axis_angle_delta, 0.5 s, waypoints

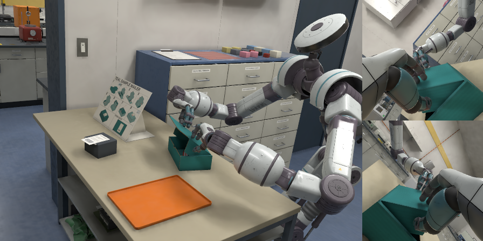R 693 -103 139, 17 66 -73, -31 74 59, 46, tips 22 25 153, 30 90 154, 6 93 154. L 669 107 139, 34 -59 -73, 11 80 -60, 46, tips 22 -25 153, 34 -90 154, 9 -92 155. Base. Camera 1008 1533 759, -17 -93 -33, -99 15 9

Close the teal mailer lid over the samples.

right position: 1.7 -1.8 -3.4; rotation: -0.36 0.93 -0.08 12.3; gripper: 4.3; thumb: 0.0 0.0 0.0; middle: 0.0 -0.4 0.0
left position: 1.1 2.3 -3.3; rotation: 0.11 0.99 0.05 12.0; gripper: 4.4; thumb: -0.1 0.0 0.0; index: -0.1 0.0 0.0; middle: 0.0 0.2 -0.1
base: 0.0 0.0 0.0
